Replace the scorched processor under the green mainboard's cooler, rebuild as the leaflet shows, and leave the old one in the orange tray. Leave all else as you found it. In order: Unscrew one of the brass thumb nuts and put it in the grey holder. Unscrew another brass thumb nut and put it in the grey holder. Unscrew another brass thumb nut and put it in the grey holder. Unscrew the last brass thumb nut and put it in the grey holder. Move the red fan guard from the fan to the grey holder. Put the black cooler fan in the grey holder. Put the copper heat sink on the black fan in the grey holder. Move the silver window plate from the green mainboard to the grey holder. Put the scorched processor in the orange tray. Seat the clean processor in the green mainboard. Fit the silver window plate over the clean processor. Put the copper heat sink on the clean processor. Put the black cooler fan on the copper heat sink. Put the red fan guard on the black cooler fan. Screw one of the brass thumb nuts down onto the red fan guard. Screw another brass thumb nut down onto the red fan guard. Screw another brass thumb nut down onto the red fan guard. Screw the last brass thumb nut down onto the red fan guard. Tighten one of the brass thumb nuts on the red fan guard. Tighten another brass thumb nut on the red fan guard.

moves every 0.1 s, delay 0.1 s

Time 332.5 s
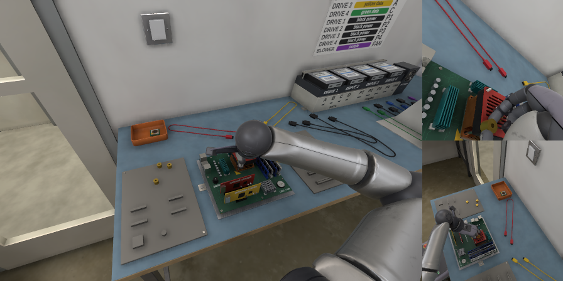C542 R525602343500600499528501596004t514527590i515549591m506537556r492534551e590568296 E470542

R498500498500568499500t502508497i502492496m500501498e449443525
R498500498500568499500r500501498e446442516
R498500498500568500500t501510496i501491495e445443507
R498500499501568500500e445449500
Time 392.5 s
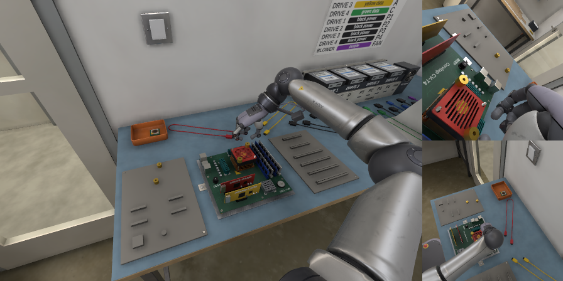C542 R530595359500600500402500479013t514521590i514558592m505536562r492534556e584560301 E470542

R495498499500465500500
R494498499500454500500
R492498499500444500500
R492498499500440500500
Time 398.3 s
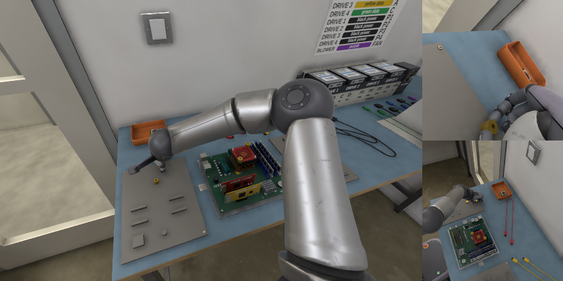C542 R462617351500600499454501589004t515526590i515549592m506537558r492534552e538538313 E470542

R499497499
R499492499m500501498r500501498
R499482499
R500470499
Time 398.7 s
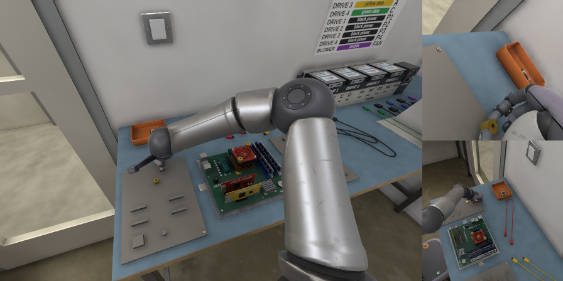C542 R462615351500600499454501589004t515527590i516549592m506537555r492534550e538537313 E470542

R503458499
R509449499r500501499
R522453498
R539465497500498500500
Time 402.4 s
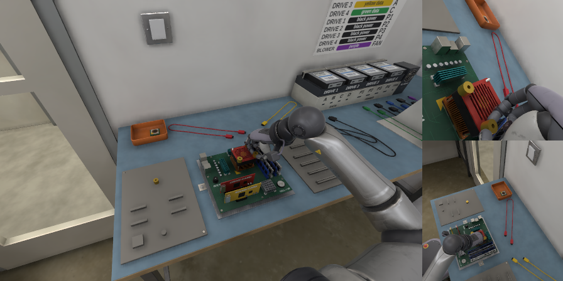C542 R536601348500600500442500581004t515527590i515549592m506538554r492536548e596592282 E470542

R499502500500501500500i502489494r499500499
R500501499500508500500m500500499
R500501498500518500500
R500501498500531499500
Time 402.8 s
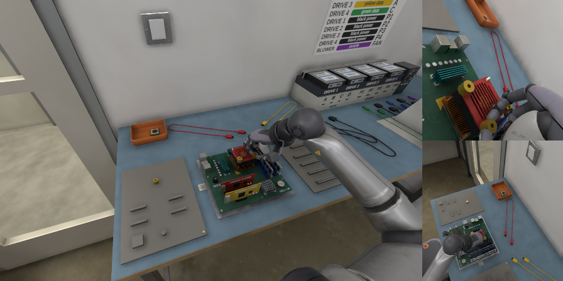C542 R536601348500600500444500583003t515527590i518549592m506538553r491536547e596592282 E470542

R500501498500542499500
R500501498500553500500
R499501498500561500500
R499501497500566500500
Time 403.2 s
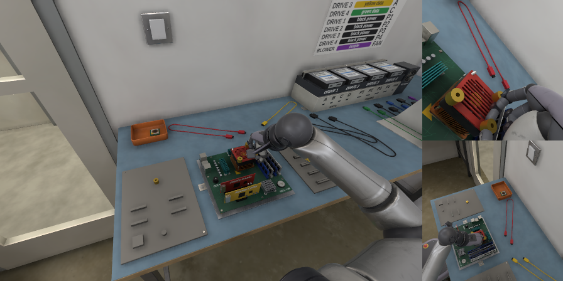C542 R536601348500600500487500599003t515527591i518549592m506538553r491536547e596588284 E470542

R499501497500568500500
R499501498500569500500
R498501498500569499500t502510495m500500499
R498501498500569499500e459443529
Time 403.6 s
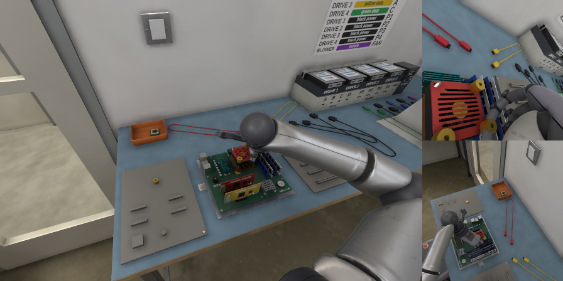C542 R537602347499600500563501577003t515527591i518549592m506538553r491536547e590569296 E470542

R498501498500568499500e456447523
R498500499500568499500e456450516
R497500499500569499500e456455511
R498500499500569499500e456458506
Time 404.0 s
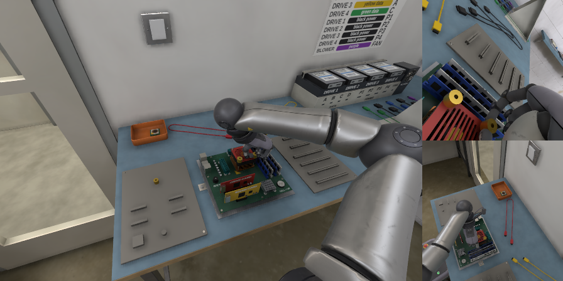C542 R536602346500600500600500505003t515527590i518548592m506538552r491536547e575550305 E470542

R498500500500569499500t502510496e458463502
R498500500501569500500e468476502
R498500501501569500500
R498500501501569500500
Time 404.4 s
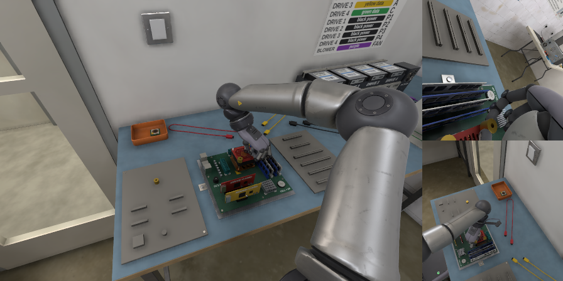C542 R536602346500600499570499429004t516527590i518548592m506538552r491536547e561537307 E470542

R499500501500569500500
R499500501500569500500e526512494
R500500502500568500500e540519488
R501500501500568500500t503511495e554533482
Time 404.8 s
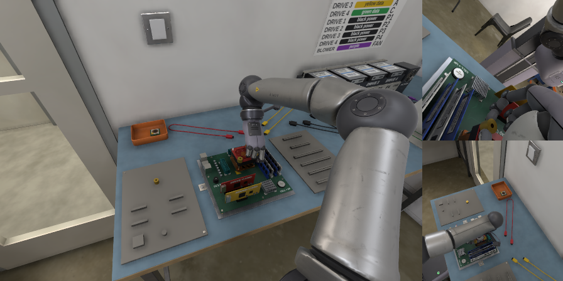C542 R535602347500600500494500400004t515527591i518548592m506538552r491536547e564539306 E470542

R501500501500568500500e563550475
R502500500500567500500e563570471
R501500500500564501500
R500500500500559501500
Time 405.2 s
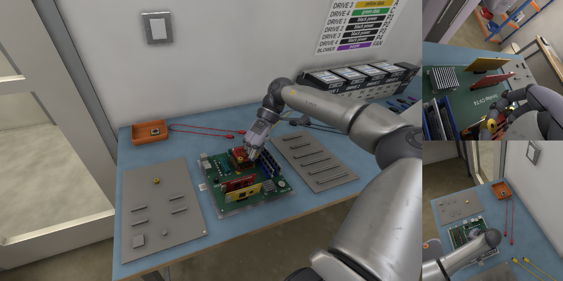C542 R536602347501600500422501437003t516527590i518549592m506538552r491536547e585554299 E470542

R500500500500553501500e518581479
R500500500500542501500e510549481
R501500499500531500500
R500500499500518500500
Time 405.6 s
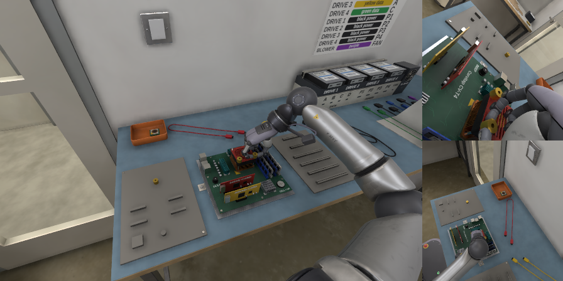C542 R535602348500600500400500497003t516527590i518548592m506538552r491536547e593582291 E470542

hold
hold
hold
R500499499t502509496e501498499
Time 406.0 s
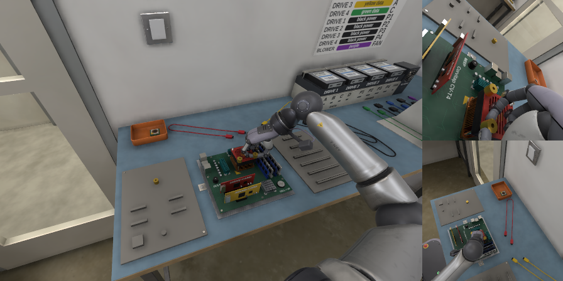C542 R535602348500600500401500513003t516527590i518549592m506538552r491536547e594585289 E470542

R500498499501498500500t501504499i499495498e501494500
R500498499501491500500t500499500i500501500e500488503
R499499499500482500500t500498500i500502500
R499499498500470499500t500496500i501503500
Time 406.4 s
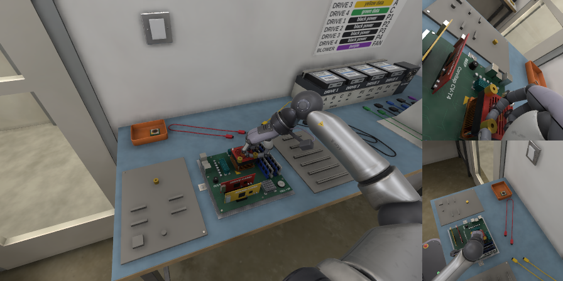C542 R536601348500600500400500510004t516527591i518549593m506538552r491536547e594583289 E470542

R498500498500458499500t500496500i501503499
R498499498500447500500t499497500i499506499m500499504r500499503
R498499499500439500500t499500500i498504500m500499505r500499504
R498499499500434500500i498502500m500500505r501499505
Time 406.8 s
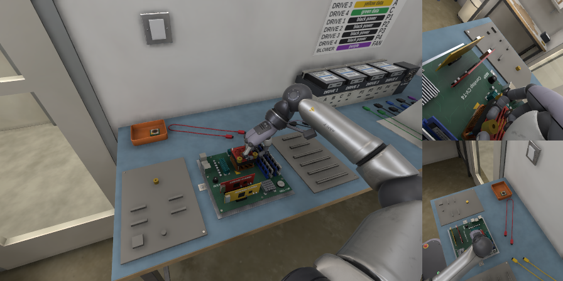C542 R535602347501600500407501464010t516522591i518554592m506537553r491535548e590571295 E470542

R498499498500433500500t499501500i498500500m500500505r501499505
R499499498500432500500t499500500m500500505
R499499498499432501500i498500500r500500503
R499499498499432500500e466476514
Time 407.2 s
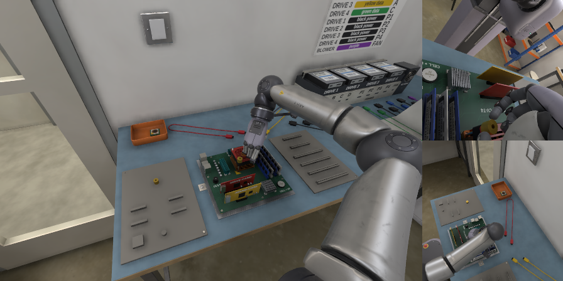C542 R535602347501600501463501407010t515523591i516556592m506536560r492534554e577555306 E470542

R499499498500432500500r500500501e470469505
R501499498500432500500
R502498498500432500500
R502499498500433500500
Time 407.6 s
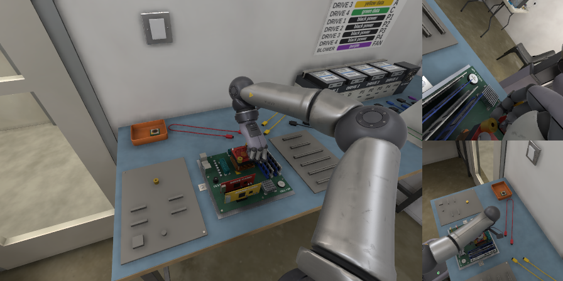C542 R535601346500600500544500410010t515523591i514556592m506537562r492534556e566546309 E470542

R501499499500433500500
R501499499500433500500
R500499500500432499500
R501499500500432500500
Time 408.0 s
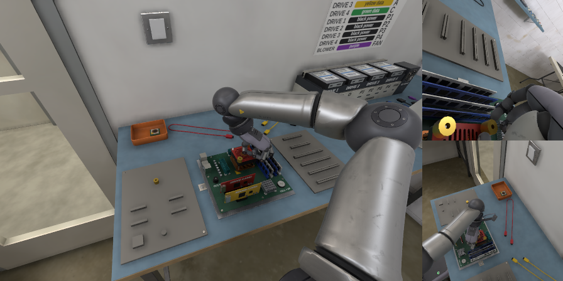C542 R536601346500600500596500473010t514523591i514556592m506537562r492534556e570544306 E470542

R500499500500433500500
R500499500500433500500e547549477
R498500501500432500500e545579478
R497500501500432500500
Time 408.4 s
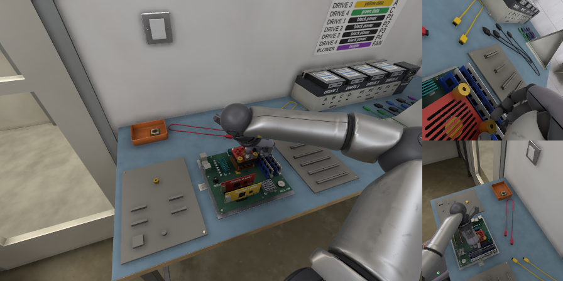C542 R537601347499600499585501553010t514523591i514556592m506537562r492534556e584553299 E470542

R499500501501433499500e525589470
R501499501501433499500e518570465
R503499501501434499500
R502499501501440499500e508530474
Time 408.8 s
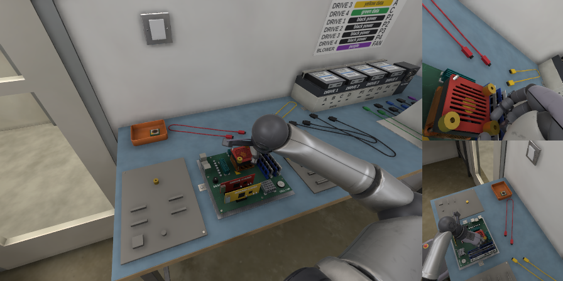C542 R536602347499600499517501599010t514523591i514556592m506537562r492534556e594583289 E470542

R500499501501448500500
R498500501501461500500
R498499500501473500500
R499499500501485500500
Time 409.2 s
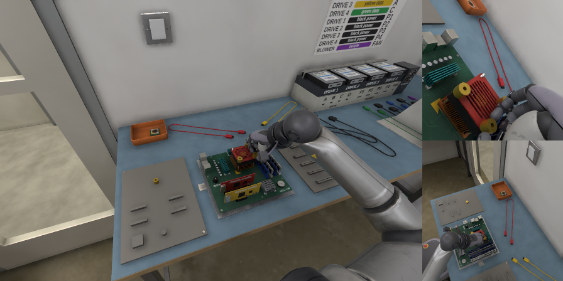C542 R536601348500600500453500588010t514523591i514556592m506537562r492534556e596591282 E470542

hold
hold
hold
R499501500t500504500i501495500
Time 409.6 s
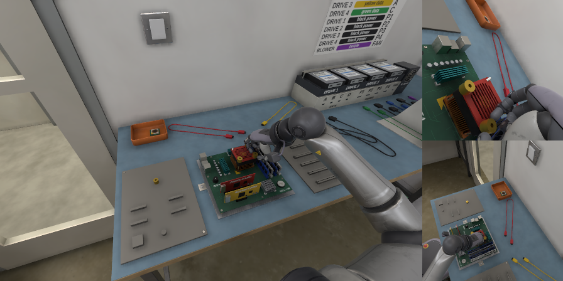C542 R536601348500600500441500581010t514523591i514556592m506537562r492534556e596592282 E470542

R499501500499501500500t500505500
Ri501494500
Rt500501500i500494500
R499500500500501499500t500497499i500498499
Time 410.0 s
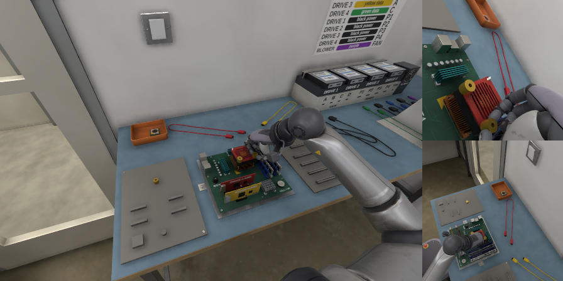C542 R536602348500600500442500581004t514527591i515551592m506537562r492534556e596592282 E470542

R499500500500502499500t500501498i500497497r500500499
R499500499500509500500t501506497i502494496m500500497r500500497
R500499499500518500500t501509496i502491495
R500499498500531500500
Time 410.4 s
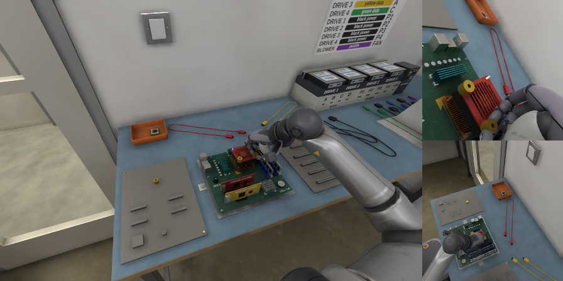C542 R536602348500600500447500585004t514526590i516549591m506537560r492534554e596592282 E470542

R499499498500542500500t501508497i501490496m500500497r500500498
R499499498500553500500r500500498
R499499498501561500500i501490495m500500497r500500498
R499500498501566499500m500500497r500500498
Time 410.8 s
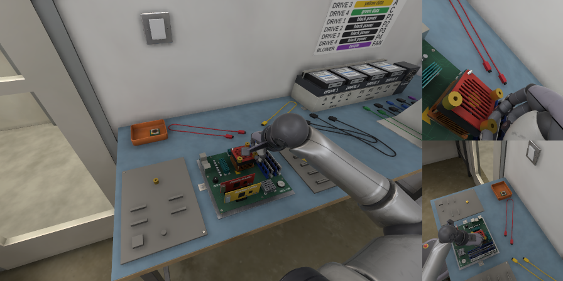C542 R536602348500600499498501600003t514527590i515549592m506537557r492534551e596587285 E470542

R499500498501567499500
R499500498500568499500m500500498r500500498
R498500498500568499500
R498500498500568499500e458444529
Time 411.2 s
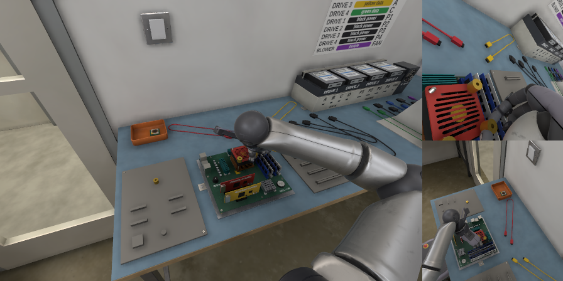C542 R537602347499600500572501569003t514527590i515549592m506537554r492534549e589569297 E470542

R498500498500568499500t501509496m500501499r500501499e457448522
R497500498500568499500e457450515
R497500499500569499500e457455510
R497500499500569500500r500501499e457458505
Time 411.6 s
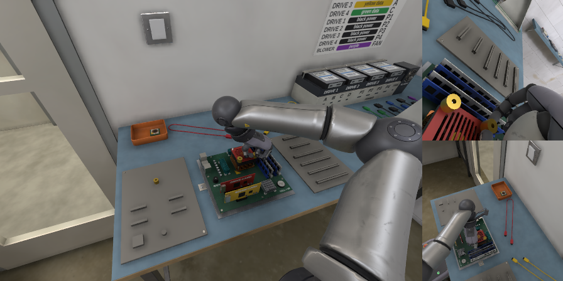C542 R536602346500600500600500494004t514527590i515549591m506538553r492535548e575550305 E470542

R497500500500569500500e458463502
R498499500501568500500e469477502
R498499501501568500500
R498499501501568500500
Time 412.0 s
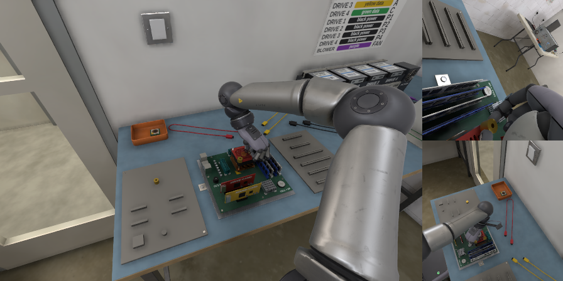C542 R536602346501600500561499421004t514527590i515549591m506538553r492536547e561537307 E470542

R498499501500568501500
R499499501500568501500
R499500502500568500500e540519487
R500500501500568500500e554532481
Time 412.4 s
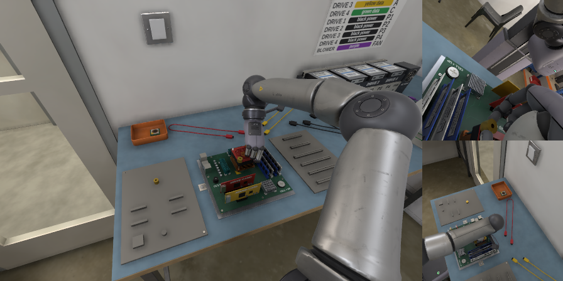C542 R535602347500600500482500402004t514527590i515549592m506538553r492536547e564539306 E470542

R501500501500567500500e564550475
R501500501501565500500e564570470
R500500501501563500500
R499500501501558501500
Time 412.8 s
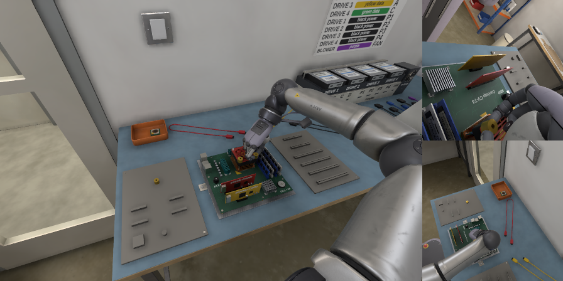C542 R536602347502600500416501445004t513527590i515549592m506538553r492536547e584554299 E470542

R499500501501552502500e518580480
R500500500501542502500
R501499500501531501500e507526484
R501499500500518500500
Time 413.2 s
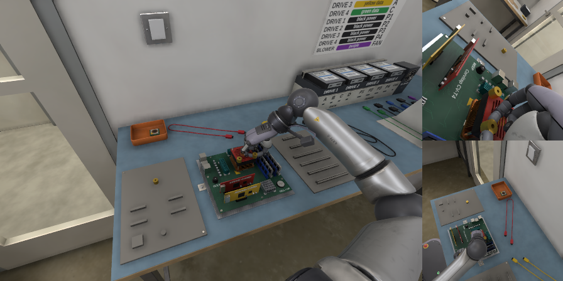C542 R535602348500600500400500502004t514526590i515549592m506538553r492536547e593582291 E470542

hold
R500499499
hold
hold
Rt501505498i501494497
